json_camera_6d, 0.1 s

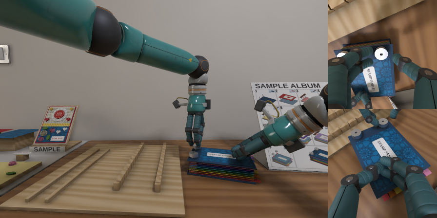R 197 117 426, -54 58 61, 72 -6 69, 0, tips 0 -5 145, 12 4 146, -12 3 145. L 109 101 527, 1 100 7, 47 -7 88, 33, tips 0 26 146, 12 -24 146, -12 -24 146. Base. Head 36 4. Camera 213, 0 -100 -8
{"right": {"position": [0.197, 0.117, 0.426], "rotation": [-0.443, -0.810, 0.386, 0.717, -0.061, 0.695], "gripper": 0.000, "thumb": [0.000, -0.005, 0.145], "index": [0.012, 0.004, 0.146], "middle": [-0.012, 0.003, 0.145]}, "left": {"position": [0.109, 0.101, 0.527], "rotation": [-0.881, -0.024, 0.473, 0.473, -0.070, 0.878], "gripper": 0.033, "thumb": [0.000, 0.026, 0.146], "index": [0.012, -0.024, 0.146], "middle": [-0.012, -0.024, 0.146]}, "base": [0.000, 0.000, 0.000], "head": [0.620, 0.077]}

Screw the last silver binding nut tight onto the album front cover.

{"right": {"position": [0.198, 0.120, 0.425], "rotation": [-0.444, -0.807, 0.390, 0.716, -0.058, 0.695], "gripper": 0.000, "thumb": [0.000, -0.002, 0.144], "index": [0.012, 0.002, 0.146], "middle": [-0.012, 0.004, 0.146]}, "left": {"position": [0.108, 0.102, 0.528], "rotation": [-1.000, 0.006, 0.004, 0.004, -0.069, 0.998], "gripper": 0.033, "thumb": [0.000, 0.027, 0.146], "index": [0.012, -0.024, 0.146], "middle": [-0.012, -0.025, 0.146]}, "base": [0.000, 0.000, 0.000], "head": [0.619, 0.077]}
